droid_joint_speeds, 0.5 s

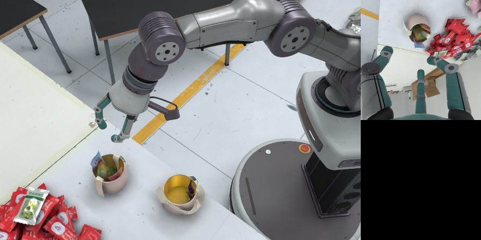R joints -13 47 44 61 -31, 620 131 182, 46 11 -88, 62 67 41, 54, tips 0 -61 123, 18 10 123, -17 10 123. Torso joints 475. Camera 526 546 751, -6 -60 -80, -100 9 0

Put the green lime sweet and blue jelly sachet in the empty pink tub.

done
